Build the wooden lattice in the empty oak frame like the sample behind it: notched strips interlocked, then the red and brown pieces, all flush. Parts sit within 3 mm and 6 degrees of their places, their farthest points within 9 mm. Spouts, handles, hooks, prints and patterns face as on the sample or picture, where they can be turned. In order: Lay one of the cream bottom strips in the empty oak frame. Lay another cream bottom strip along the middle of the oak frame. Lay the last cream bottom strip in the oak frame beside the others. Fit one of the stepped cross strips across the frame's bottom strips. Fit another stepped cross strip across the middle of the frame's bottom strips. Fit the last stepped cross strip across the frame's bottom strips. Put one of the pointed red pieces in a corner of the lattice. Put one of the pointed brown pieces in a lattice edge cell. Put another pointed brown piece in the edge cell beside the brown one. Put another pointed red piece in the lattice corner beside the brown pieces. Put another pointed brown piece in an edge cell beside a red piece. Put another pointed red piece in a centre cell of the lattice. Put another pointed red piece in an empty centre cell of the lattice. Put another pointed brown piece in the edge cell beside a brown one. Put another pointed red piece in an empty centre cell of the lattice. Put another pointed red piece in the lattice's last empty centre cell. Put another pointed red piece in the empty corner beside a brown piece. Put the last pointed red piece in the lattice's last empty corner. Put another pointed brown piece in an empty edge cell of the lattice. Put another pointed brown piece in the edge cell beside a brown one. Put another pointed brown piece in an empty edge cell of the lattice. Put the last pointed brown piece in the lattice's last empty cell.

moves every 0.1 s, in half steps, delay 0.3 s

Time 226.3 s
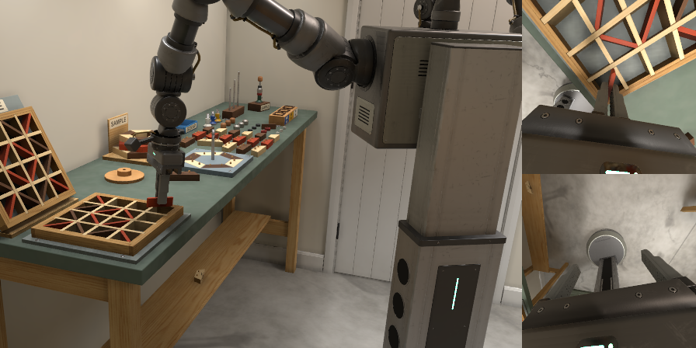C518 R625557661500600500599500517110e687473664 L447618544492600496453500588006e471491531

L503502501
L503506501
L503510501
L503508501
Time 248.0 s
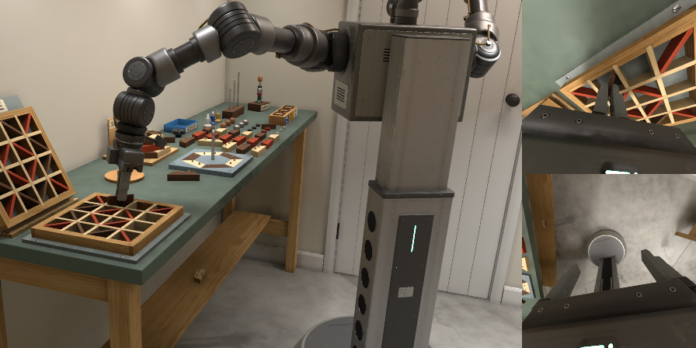C518 R622557736500600500599500517110e684473739 L421620552485599493547501412006e485521572

L501516502
L499516503
L499516503
L501514502502500499500
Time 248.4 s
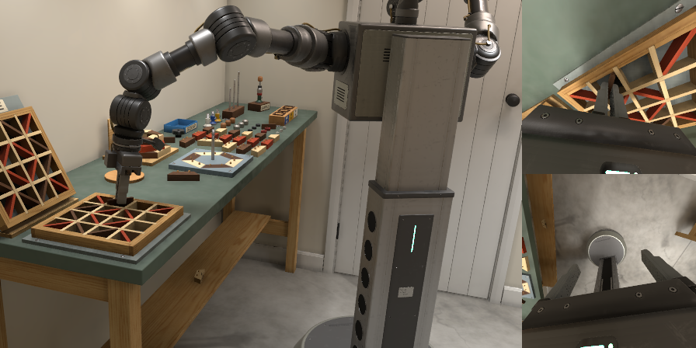C518 R623557736500600500599500517110e684473739 L421623552488599494547501412006e482523574

hold
hold
L500500500500500500500
hold
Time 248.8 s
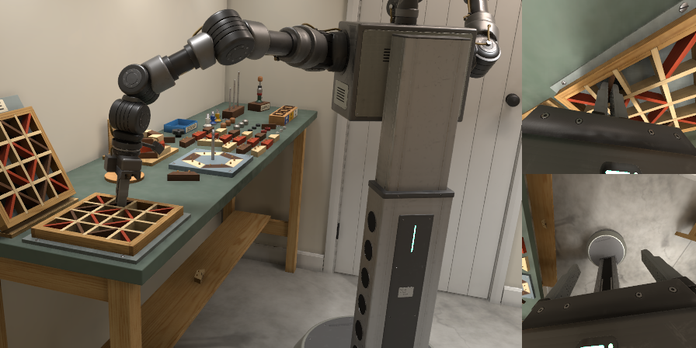C518 R623557736500600500599500517110e684473739 L421625552488599495547501412006e482525574

hold
hold
L500500500500500500510
L500500500500500500509
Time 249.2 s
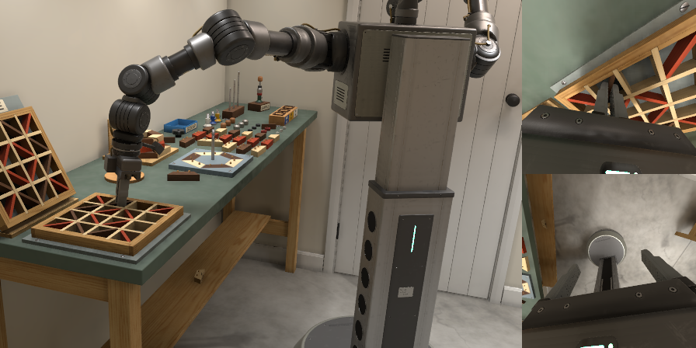C518 R622557736500600500599500517110e684473739 L421625552488599495547501412006e482525574

hold
hold
L500500500
hold
hold
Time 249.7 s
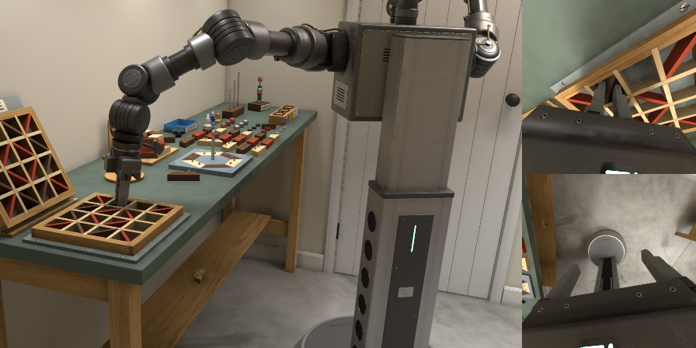C518 R622557736500600500599500517110e684473739 L421625552488599495547501412015e482525574

hold
L500496500
L500472504
L501448509502504499500
L503448519501530497500
L504464533499558498503
L505480544499576498500
L504486550499584498500
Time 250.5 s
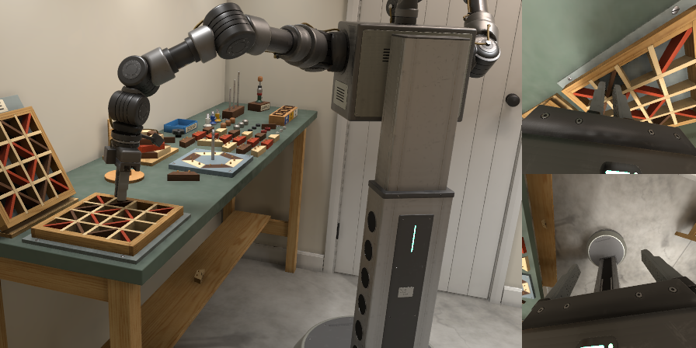C518 R622557736500600500599500517110e684473739 L421618554489599496544501410015e483521574

L503488553499586498500
L505488552499586498500
L505488552501586497500
L506488551501588497500e480464535
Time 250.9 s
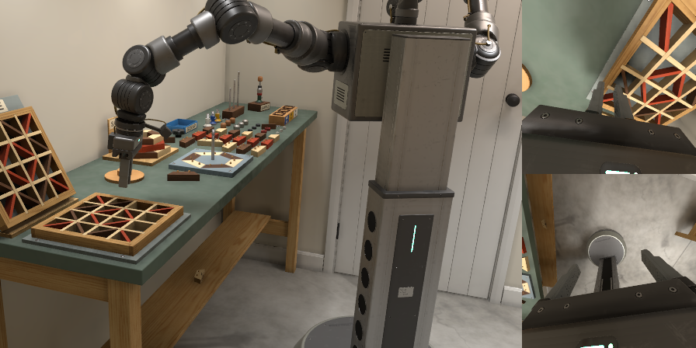C518 R622557736500600500599500517110e684473739 L421614563489599500492499400018e483512576

L506488551499586498500
L506488551499586498500
L506488553499586498500
L506488551499586498500
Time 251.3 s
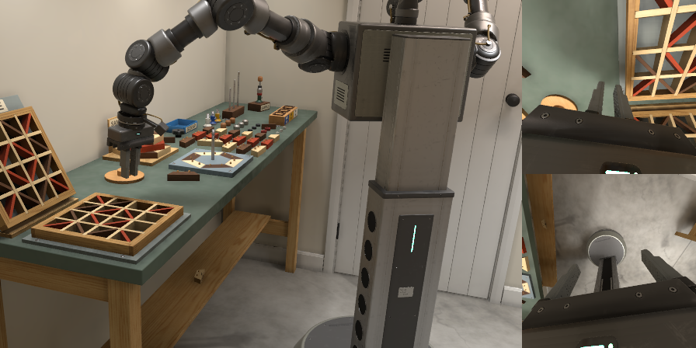C518 R623557736500600500599500517110e684473739 L423612573492600506436500423018e480505581

L506488551499586498500
L506488551499586498500
L505488549498586501500
L505488549499586503500
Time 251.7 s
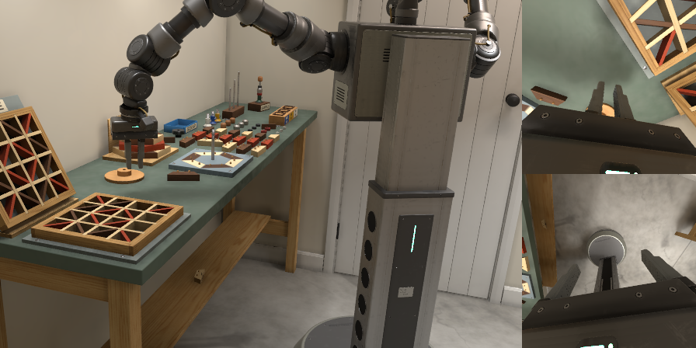C518 R622557736500600500599500517110e684473739 L424609583498600508403500474018e476498589

L505486549499588503500
L505486549498586501500
L505488549498586501500
L505488549500586500500
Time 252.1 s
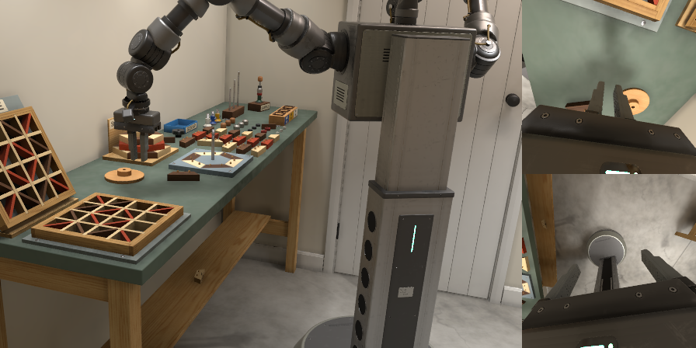C518 R622557736500600500599500517110e684473739 L425607594502600507406500534018e472493599

L505488549500586500500
L503488548499586503500
L504488547499586503500
L504486547499586503500
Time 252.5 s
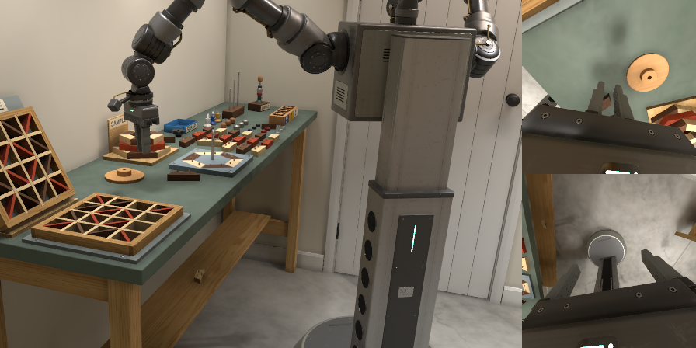C518 R622557736500600500599500517110e684473739 L426604603505600504443500582018e468487610

L504488547498586501500
L504488550500586500500
L504488550501586502500
L504488550503586501500
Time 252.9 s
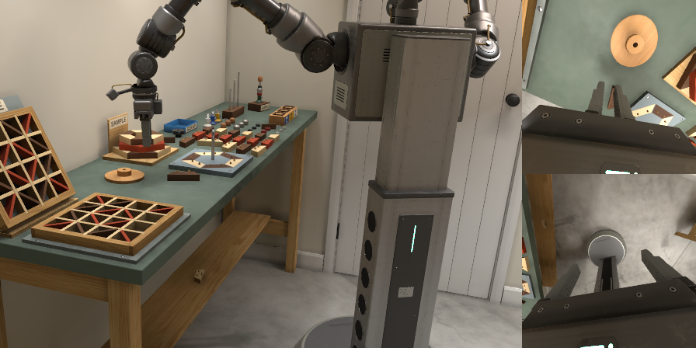C518 R622557736500600500599500517110e684473739 L426602613504600500500500600018e467483622

L504488550503586501500
L504486550503588501500
L504486550503586501500e505486552
L504488550503586501500e506488553
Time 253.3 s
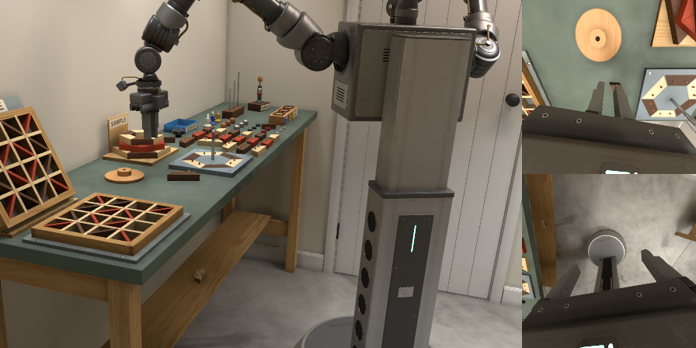C518 R622557736500600500599500517110e684473739 L427600623503600498558500582018e466479632

L504488550503586501500
L505488549503588501500
L502488544503586501500
L503490538503584501500
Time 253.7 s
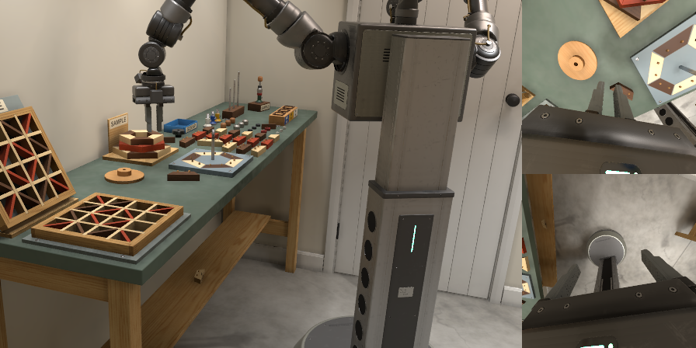C518 R622557736500600500599500517110e684473739 L428597634502600499594499534018e467477643

L503492531501580502500
L503494527501570502500
L502496525500542500500
L502494525502518499500
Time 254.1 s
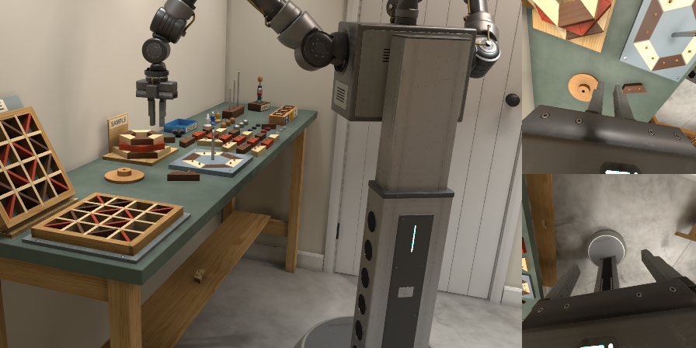C518 R622557736500600500599500517110e684473739 L428595642500600500597500474018e469475651

L502496518
hold
hold
hold
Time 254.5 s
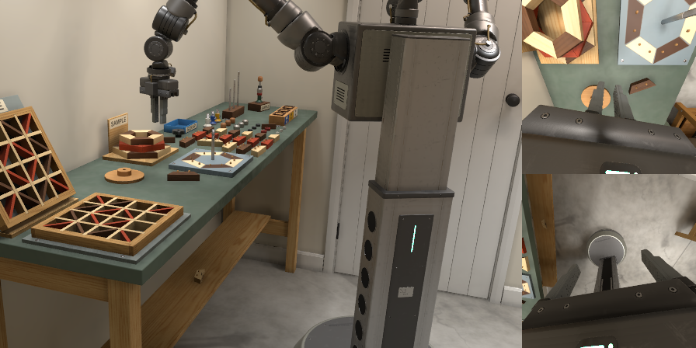C518 R622557736500600500599500517110e684473739 L429594648500600500586500449018e470474656

hold
B501500501
B509500509
B523500523
B538501539
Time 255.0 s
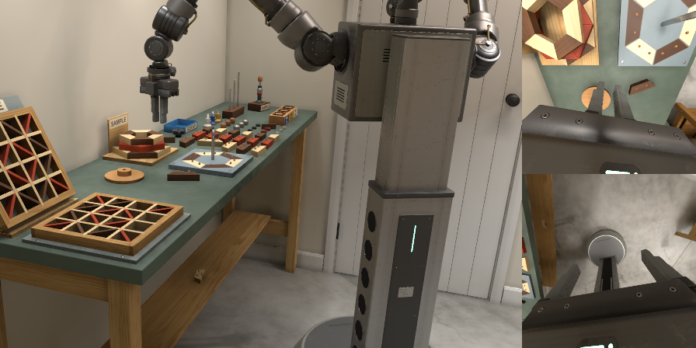C518 R622557736500600500599500517110e684473739 L429594648500600500586500450018e470474656

L494504509 B548502549
R491504513 B554503554
L497502499 B555502554
R500498496 L501500494500498500500 B549502548
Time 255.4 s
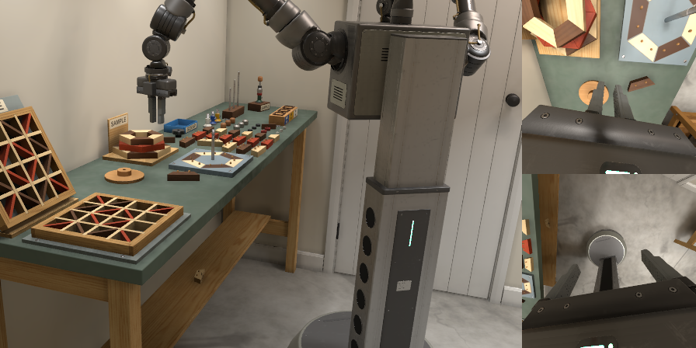C518 R612557748500600501597500526110e676473752 L427594643500600501590500457018e468474656

B537501538
L504498495 B522501524
hold
R509496492 L505496497
